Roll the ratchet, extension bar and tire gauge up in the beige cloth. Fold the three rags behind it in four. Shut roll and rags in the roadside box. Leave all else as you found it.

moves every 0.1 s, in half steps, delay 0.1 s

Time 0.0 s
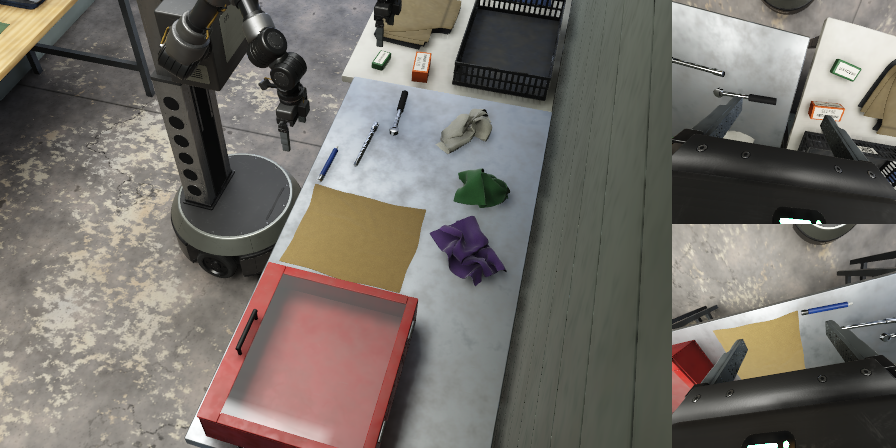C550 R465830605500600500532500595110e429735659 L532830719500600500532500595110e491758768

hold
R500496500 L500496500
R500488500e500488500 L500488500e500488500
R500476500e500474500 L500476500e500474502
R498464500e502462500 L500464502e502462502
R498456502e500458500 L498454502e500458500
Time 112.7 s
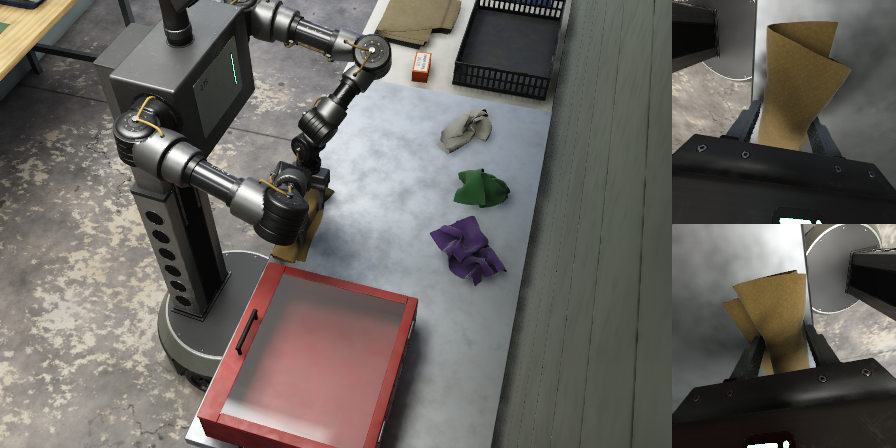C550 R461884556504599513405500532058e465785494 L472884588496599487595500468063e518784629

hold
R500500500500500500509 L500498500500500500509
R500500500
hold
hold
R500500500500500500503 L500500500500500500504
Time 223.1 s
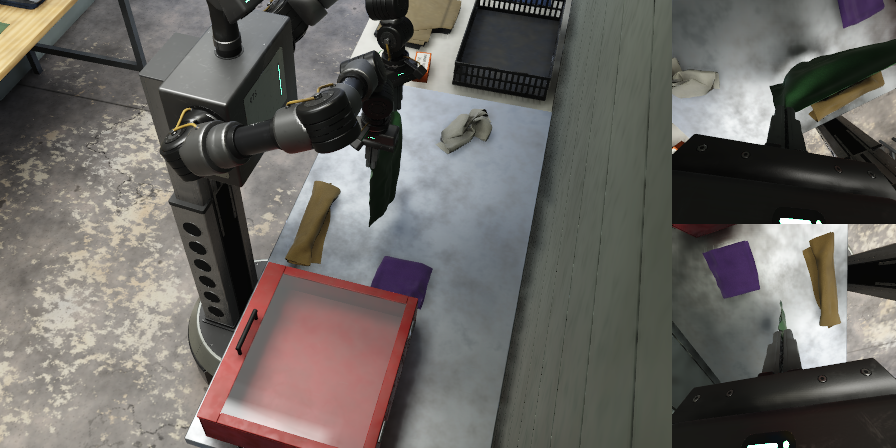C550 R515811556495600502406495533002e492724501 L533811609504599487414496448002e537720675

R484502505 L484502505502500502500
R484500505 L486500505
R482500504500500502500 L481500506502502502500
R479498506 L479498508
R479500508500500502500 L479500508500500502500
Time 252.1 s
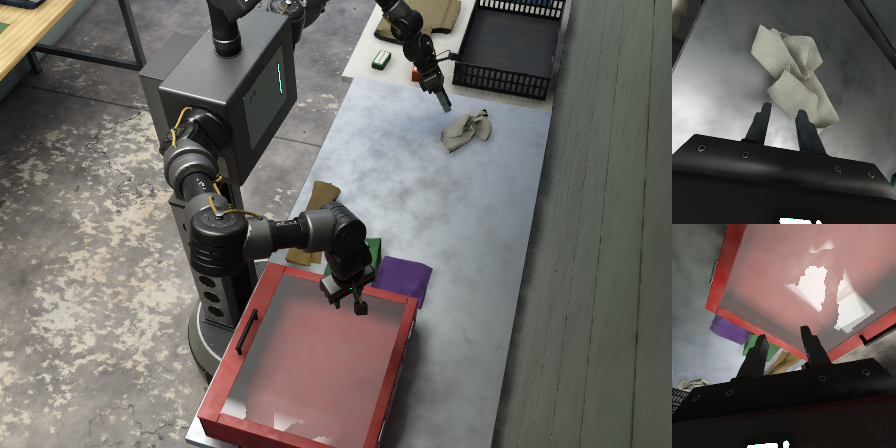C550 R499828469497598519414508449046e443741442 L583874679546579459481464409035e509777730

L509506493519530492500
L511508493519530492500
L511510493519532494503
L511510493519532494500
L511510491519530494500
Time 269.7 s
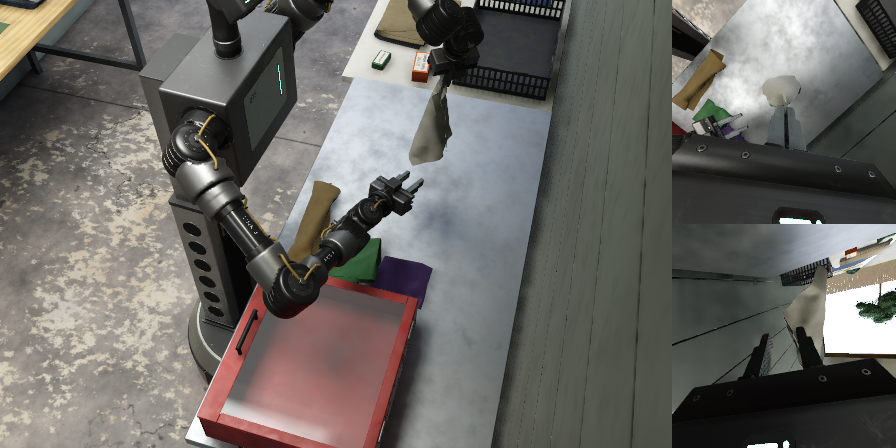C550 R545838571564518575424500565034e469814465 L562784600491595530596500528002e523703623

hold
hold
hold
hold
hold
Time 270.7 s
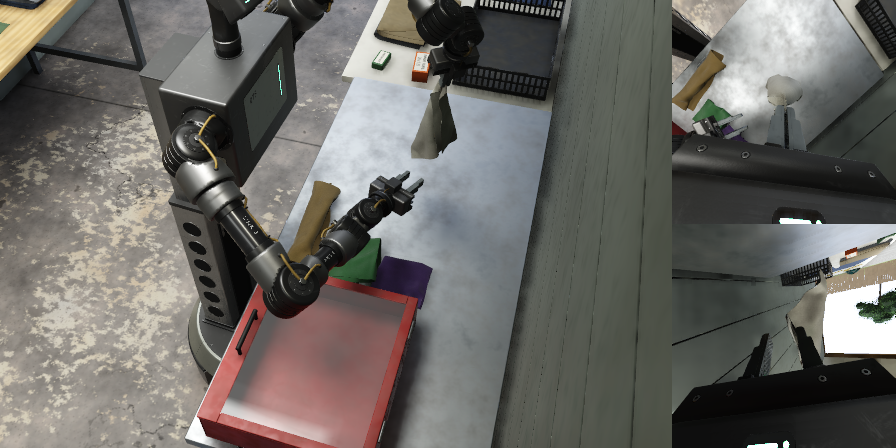C550 R546838571564518575424500565034e469814465 L562783600491595530596500528002e523703623

hold
hold
hold
hold
hold
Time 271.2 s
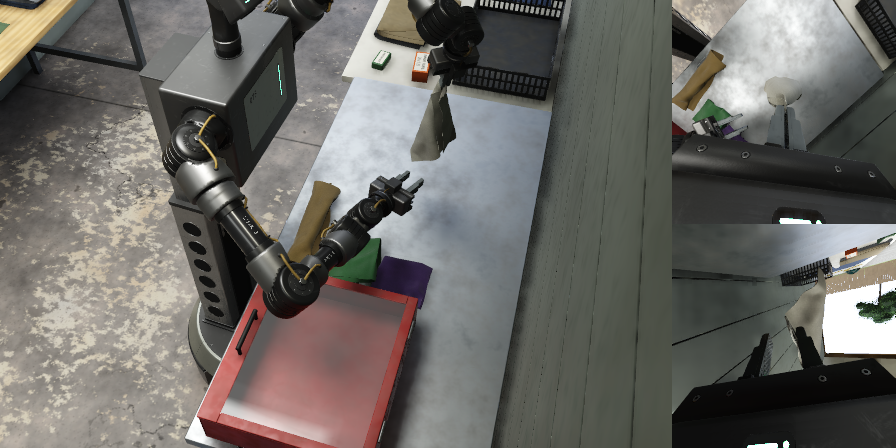C550 R546838571564518575424500565034e469814465 L562783600491595530596500528002e523703623

hold
hold
hold
hold
hold
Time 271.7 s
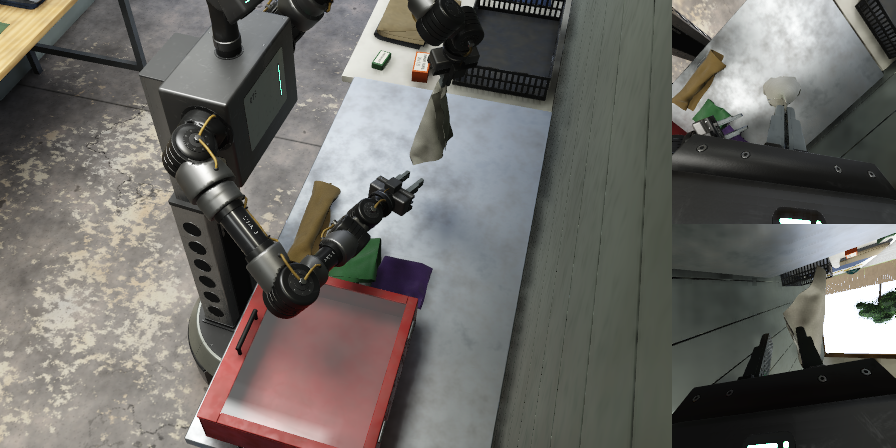C550 R546838571564518575424500565034e469814465 L562783600491595530596500528002e523703623

R504498502500498500500 L500500500500504500500
R509498507500496500500 L500500502500508500500
R513496511500492500500 L500500502500510500500
R515496513500490500497 L500500500500512500500
R517496512500490500500 L498500500500514500500
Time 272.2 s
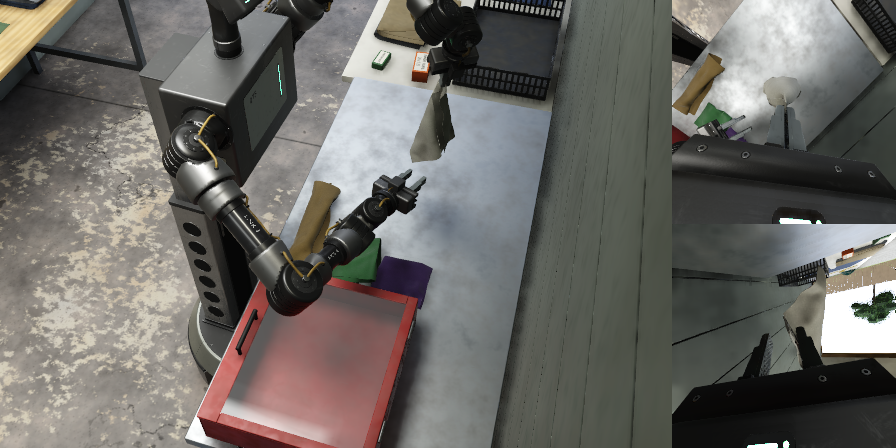C550 R548837572561517578421500562034e471813466 L562784600493595530598500522002e522703624

R517496512500490500500e523482512 L498500500500516500500
R517496512500490500500 L500498500500514500500
R517496512500490500500 L500498500500514500500
R517498514500490500500 L500500500500514500500
R517496512500490500500 L500500500500514500500
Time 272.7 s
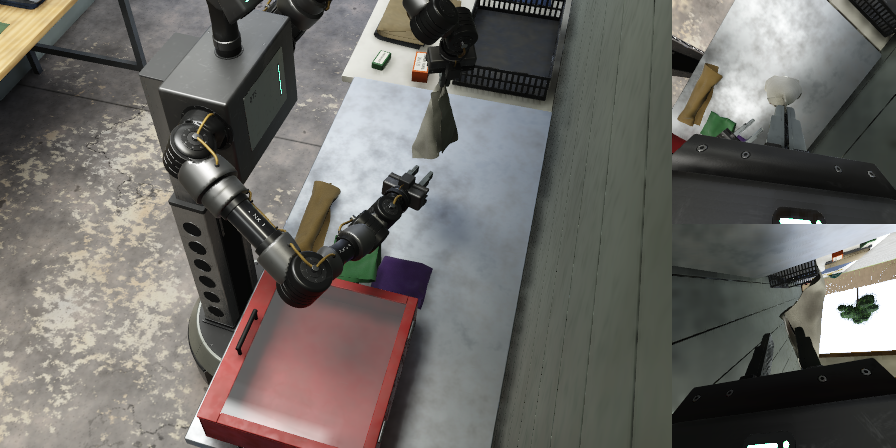C550 R552837575553517583416500554031e476809469 L562783600497595531600500509002e521701624

R517496512500490500500 L500500502500514500500
R517496514500490500497 L500498502500516500500
R517496514500490500500 L500498500500516500500
R517496512498490500500 L498500500500514500500
R517496512498490500500 L498500500500514500500
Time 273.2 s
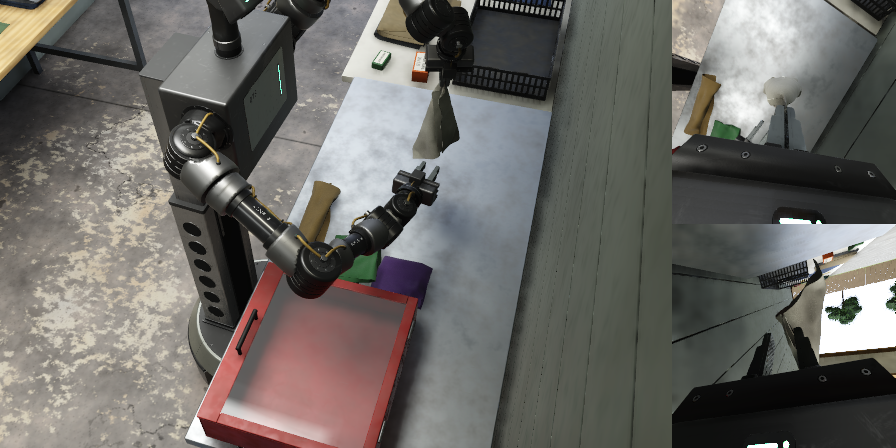C550 R557836579545517588411500546028e482807474 L562783600501595531600500495002e520700625

R517496512500490500500 L500500500500514500500
R517496514500490500500 L500500500500514500500
R517496512500490500500 L500500500500514500500
R515496511500490500500 L500498500500514500500
R513498509500492500500 L500498500498514500500
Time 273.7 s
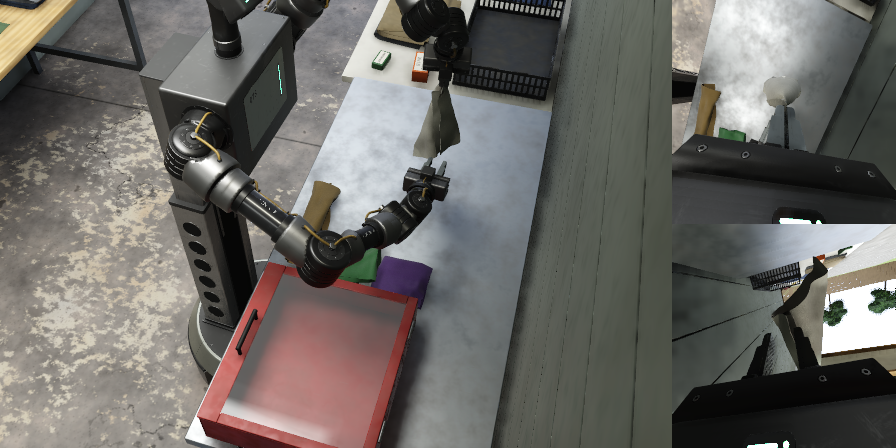C550 R562835582537517591407500537028e487804479 L562784600505595531598500482002e519699627

R511498509500494500500 L500500500500510500500
R508498505500496500500 L498500500500506500500
R504498502
R502500500500498500500
R500500500 L500500500
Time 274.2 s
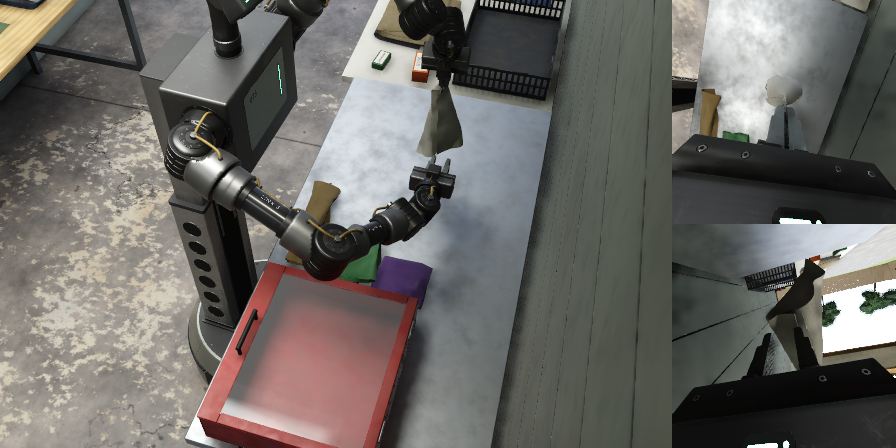C550 R564834583532517593406500533028e490803483 L562783600507595530597500476002e519698628

hold
hold
hold
hold
R498498500
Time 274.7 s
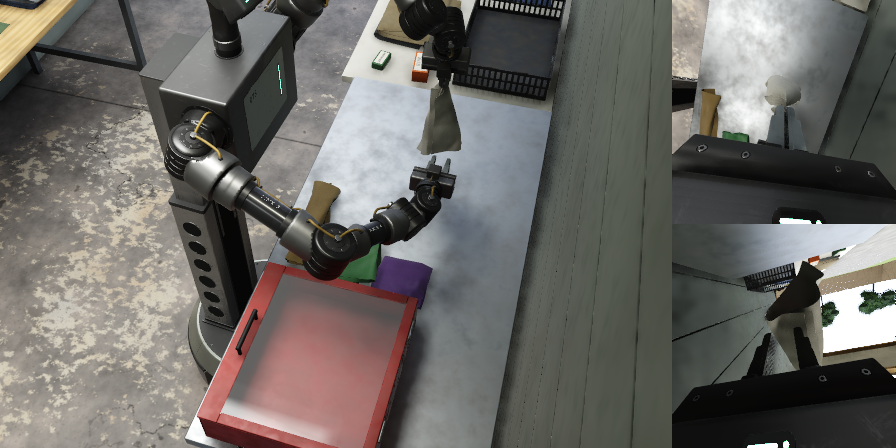C550 R564834583532517593405500532028e490803483 L562784600507595530597500476002e519698628

hold
hold
hold
hold
hold
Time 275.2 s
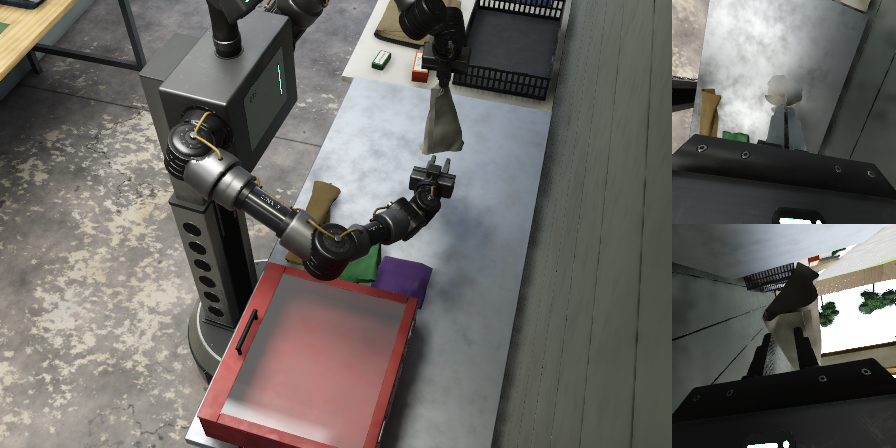C550 R564834583532517593405500532028e490803483 L562784600507595530597500476002e519698628

hold
hold
hold
hold
hold
hold
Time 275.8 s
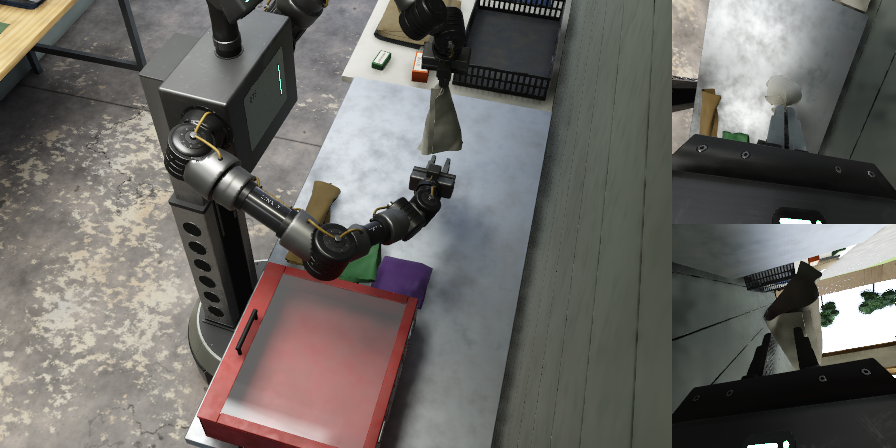C550 R564834583532517593405500532028e490803483 L562784600507595530597500476002e519698628

hold
hold
hold
hold
hold
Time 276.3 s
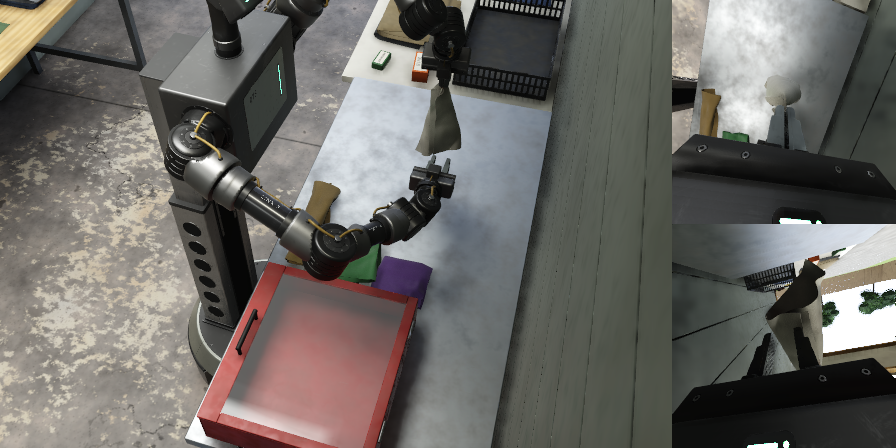C550 R564834583532517593405500532028e490803483 L562784600507595530597500476002e519698628

hold
hold
hold
hold
hold
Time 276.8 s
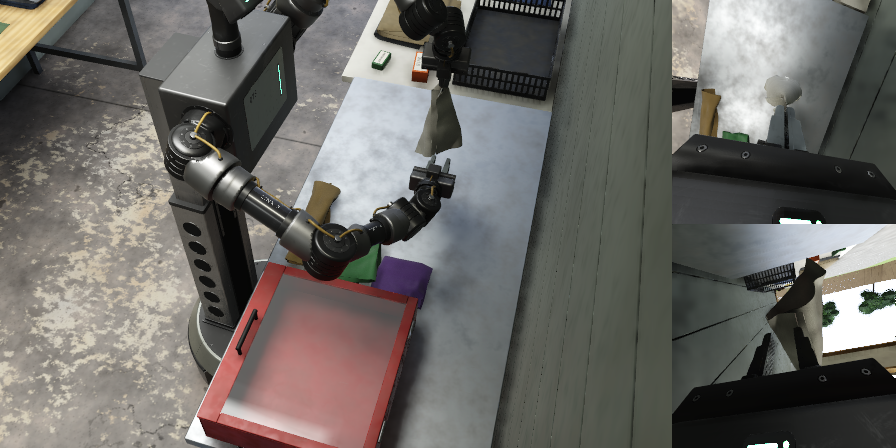C550 R564834583532517593405500532028e490803483 L562784600507595530597500476002e519698628

hold
hold
hold
hold
hold
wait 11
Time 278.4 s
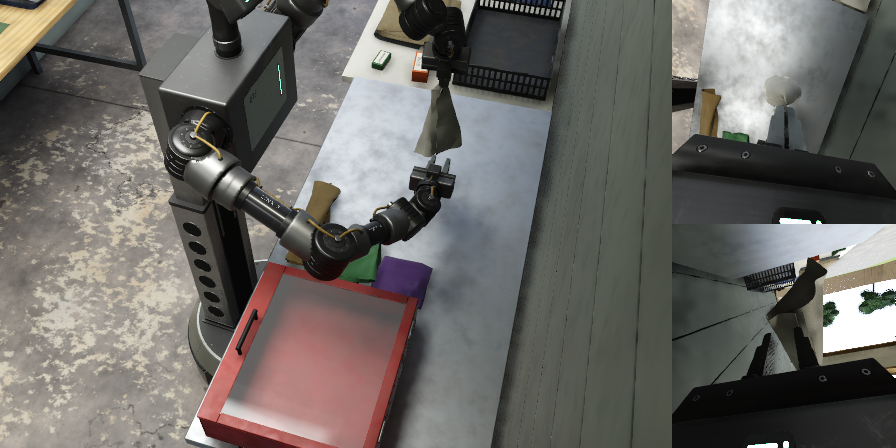C550 R564834583532517593405500532028e490803483 L562784600507595530597500476002e519698628

hold
hold
hold
hold
hold
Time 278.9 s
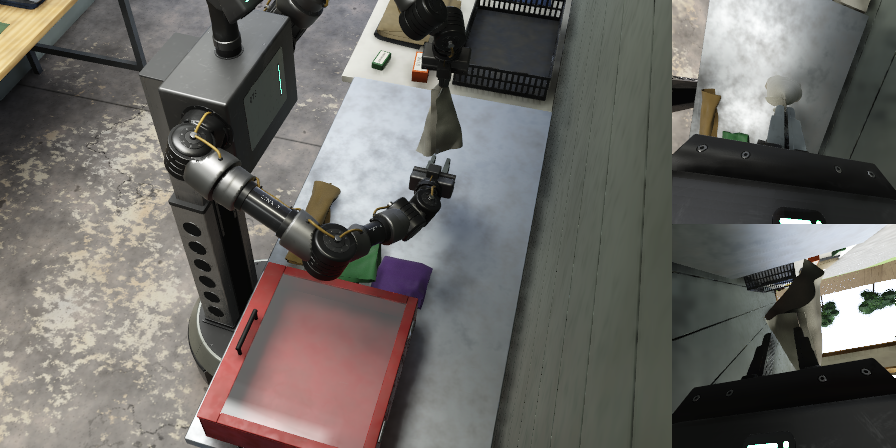C550 R564834583532517593405500532028e490803483 L562784600507595530597500476002e519698628

hold
hold
hold
hold
hold
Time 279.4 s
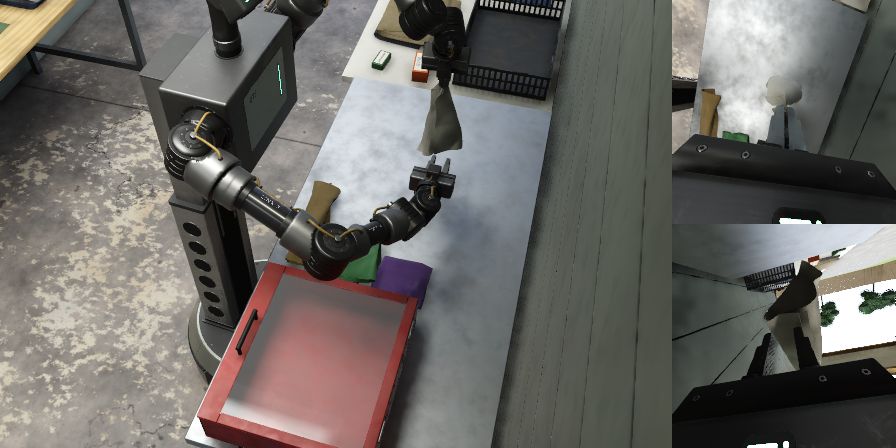C550 R564834583532517593405500532028e490803483 L562784600507595530597500476002e519698628

hold
hold
hold
hold
hold
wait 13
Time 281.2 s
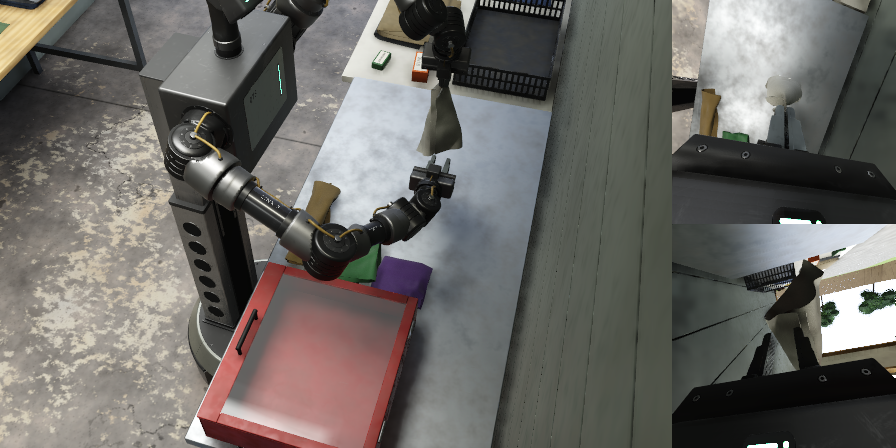C550 R564834583532517593405500532028e490803483 L562784600507595530597500476002e519698628

hold
hold
hold
hold
hold
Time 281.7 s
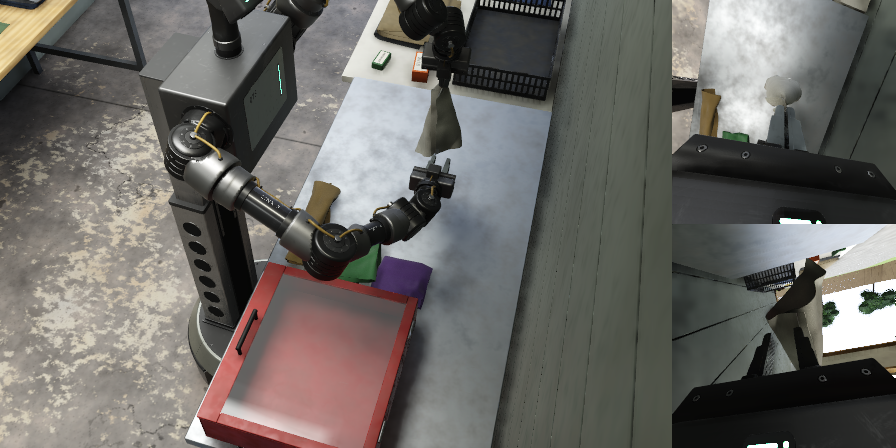C550 R564834583532517593405500532028e490803483 L562784600507595530597500476002e519698628

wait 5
R498502502500506500500
R494502503500512500497
R491502507500518500500
R489502509500522500500
R487504509500524500500e485520491
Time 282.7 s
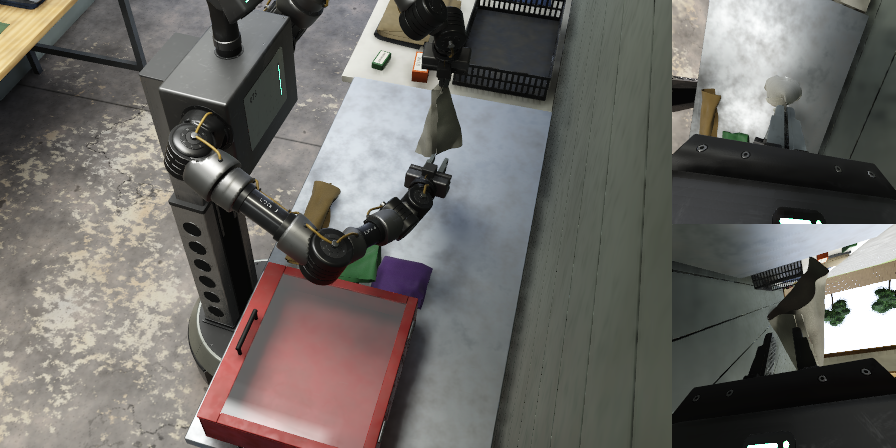C550 R562835584541517590409500542025e488805481 L562784600507595530597500476002e519698628

R487504509500526500500e485520493
R487506509500526500500
R489504509500524500500
R489504509500524500500
R489504509500524500500
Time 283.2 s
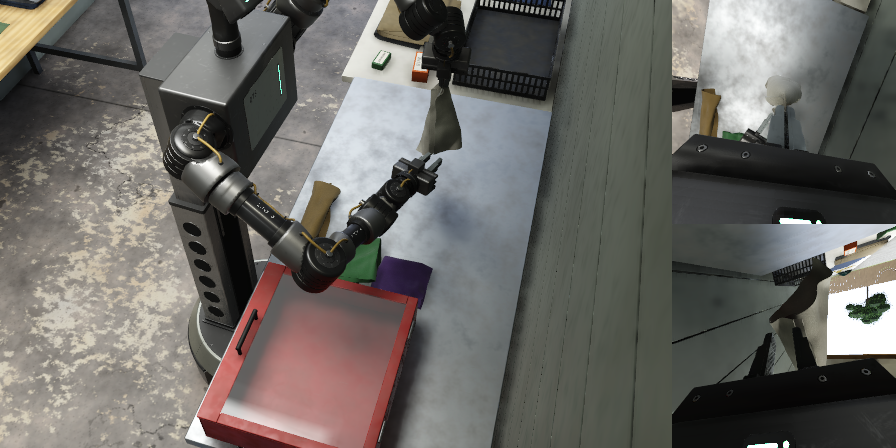C550 R560836587560518578421500561025e484811480 L562783600507595530597500476002e519698628

R487504509500524500500
R489502507500522500500
R492502505500516500500
R494502503500510500500
R498502502500506500500
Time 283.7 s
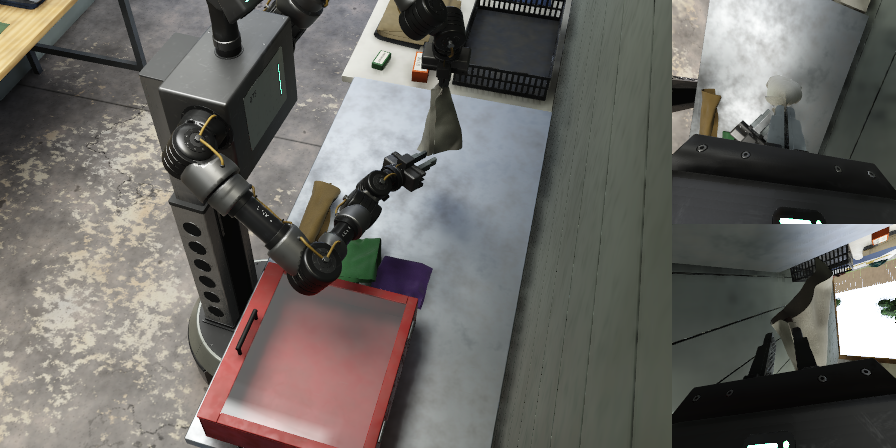C550 R557837588573518566433500574025e481819483 L562783600507595530597500476002e519698628

hold
hold
hold
hold
hold
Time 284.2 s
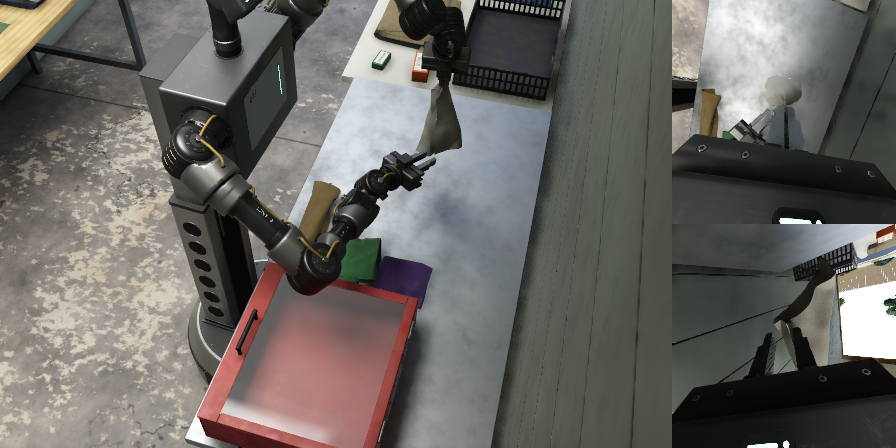C550 R557837589574518564435500576025e481820484 L562784600507595530597500476002e519698628

hold
hold
hold
hold
hold
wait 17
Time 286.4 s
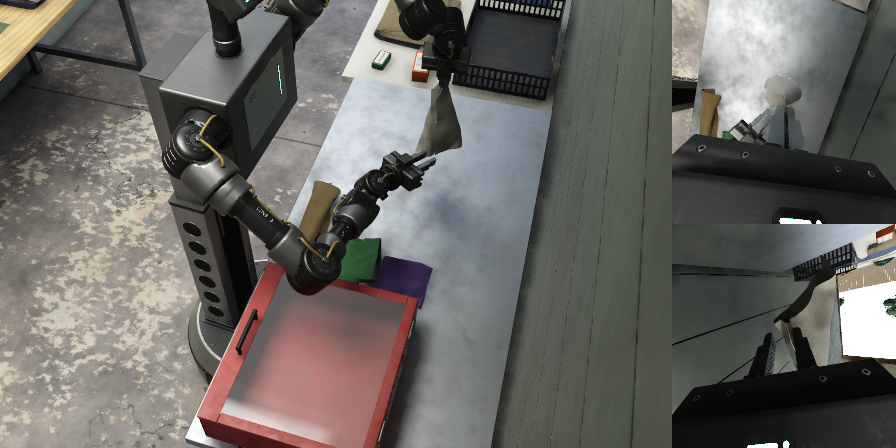C550 R557837589574518565434500576025e481820484 L562784600507595530597500476002e519698628

hold
hold
hold
hold
hold
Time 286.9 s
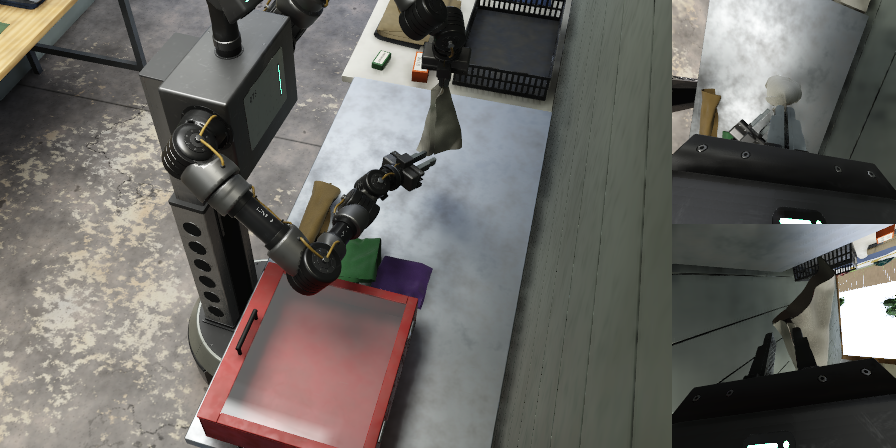C550 R557837589574518565434500576025e481820484 L562784600507595530597500476002e519698628

hold
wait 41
R505498507
R513498513
R519500518
R519502516e515494517
